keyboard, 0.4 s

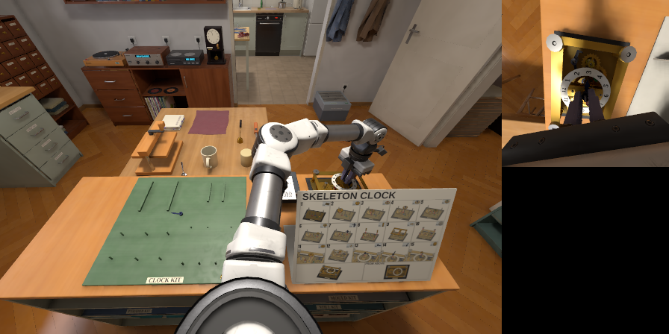R 376 570 498, 0 100 0, 38 0 -93, 12. Base. Camera 662, 0 71 70, 100 0 0

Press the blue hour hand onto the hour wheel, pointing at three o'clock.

> d1 f11 x12
